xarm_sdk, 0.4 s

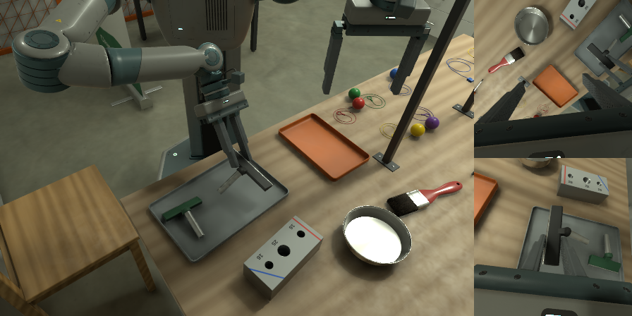R 507 112 79, 53 34 -78, 66 -74 13, 34. L 531 350 322, 0 0 -100, 0 -100 0, 128. Camera 1106 98 721, -69 1 -73, 0 100 1
right.set_servo_cartesian([506.6, 112.4, 79.2, 170.6, -38.0, 47.7])
right.set_gripper_position(223)
left.set_servo_cartesian([531.5, 349.8, 321.6, 179.9, 0.1, 0.0])
left.set_gripper_position(850)

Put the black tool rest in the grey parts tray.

right.set_servo_cartesian([501.9, 107.8, 57.9, 163.1, -36.6, 52.3])
right.set_gripper_position(3)
left.set_servo_cartesian([531.3, 349.8, 321.5, 179.9, 0.0, 0.0])
